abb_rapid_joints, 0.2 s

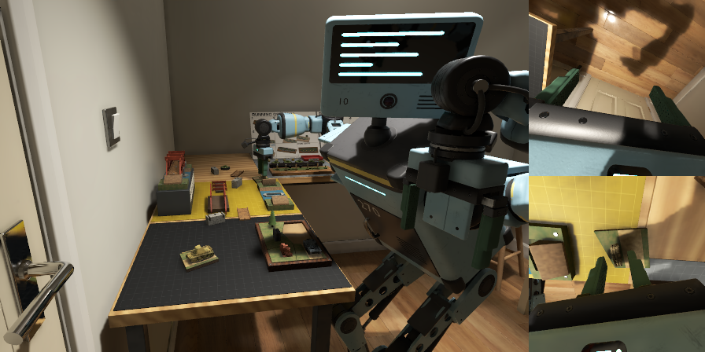R joints 104 123 -70 108 102 -87 162, 243 -644 43, 1 0 -100, 9 -100 0, 33. L joints 36 116 30 114 127 -104 36, 368 394 230, 0 0 -100, 0 100 0, 110. Torso joints 257. Base. Camera 753 689 442, -35 -89 -28, -93 36 0
T_ROB_R: MoveAbsJ [103.9,122.8,-70.0,108.0,101.9,-86.9,161.7], vmax, fine, tool0;
T_ROB_R: g_MoveTo 33.1;
T_ROB_L: MoveAbsJ [36.2,115.6,30.1,114.1,126.6,-103.7,35.6], vmax, fine, tool0;
T_ROB_L: g_MoveTo 110.0;
Set_torso [256.7];
Set_base [0.0,0.0,0.0];

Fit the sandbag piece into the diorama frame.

T_ROB_R: MoveAbsJ [105.4,122.6,-73.5,108.6,100.3,-84.9,161.8], vmax, fine, tool0;
